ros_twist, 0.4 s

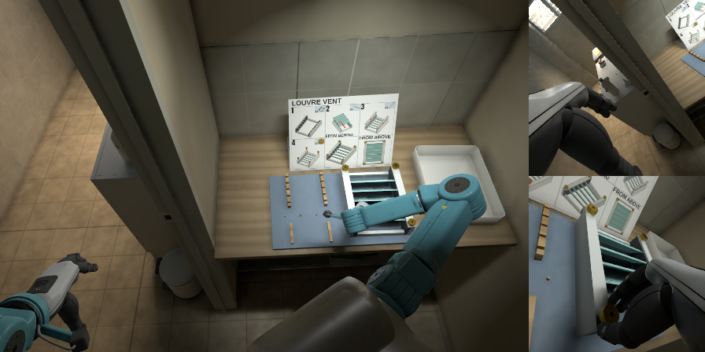R 282 -493 98, 0 0 -100, 13 -99 0, 26, tips 15 26 124, 21 67 125, 4 67 125. L 434 217 599, 0 0 -100, -82 57 0, 96, tips 15 12 123, 21 -106 124, 4 -106 125. Base. Camera 73 108 1216, 43 -38 -82, -71 -70 -4

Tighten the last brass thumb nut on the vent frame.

right_twist: {linear: {x: 0.005, y: -0.002, z: -0.002}, angular: {x: 0.00, y: -0.02, z: 1.00}}
right_gripper: {position: 0.029}
right_thumb: {thumb_x: 0.000, thumb_y: -0.001, thumb_z: 0.000}
right_index: {index_x: 0.000, index_y: 0.004, index_z: 0.000}
right_middle: {middle_x: 0.000, middle_y: 0.005, middle_z: 0.000}
left_twist: {linear: {x: 0.000, y: 0.000, z: 0.000}, angular: {x: 0.00, y: 0.00, z: 0.00}}
left_gripper: {position: 0.096}
left_thumb: {thumb_x: 0.000, thumb_y: 0.000, thumb_z: 0.000}
left_index: {index_x: 0.000, index_y: 0.000, index_z: 0.000}
left_middle: {middle_x: 0.000, middle_y: 0.000, middle_z: 0.000}
cmd_vel: {linear: {x: 0.000, y: 0.000}, angular: {z: 0.000}}
